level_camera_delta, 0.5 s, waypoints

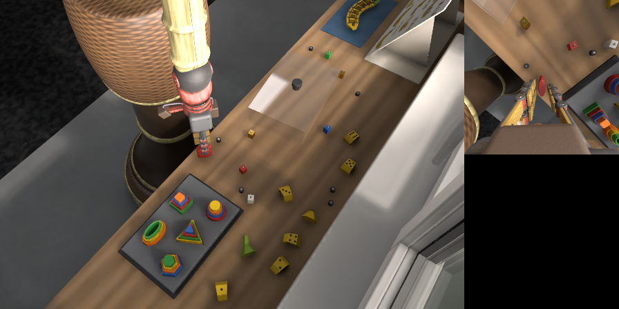R -97 862 559, 0 100 1, 22 1 -97, 27. Base. Camera 1684, -2 85 52, 100 2 0

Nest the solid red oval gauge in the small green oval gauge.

R500504500500501500473
